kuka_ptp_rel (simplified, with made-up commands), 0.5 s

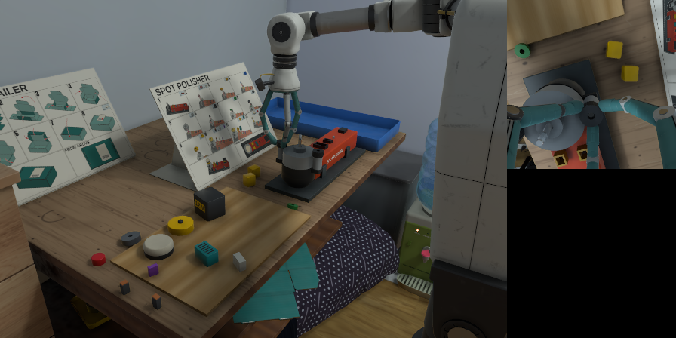R joints 92 66 -99 81 -89 81 -121, 552 -429 871, 0 0 -100, 71 -70 0, 23, tips 0 -18 199, 15 7 199, -15 11 199. Torso joints 339. Base. Camera -3 468 1297, 53 -73 -44, -81 -59 0

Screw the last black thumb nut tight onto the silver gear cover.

PTP_REL {A1 -0.14, A2 0.02, A3 0.16, A4 -0.07, A5 -0.01, A6 0.06, A7 6.25}
GRIP(7.7)
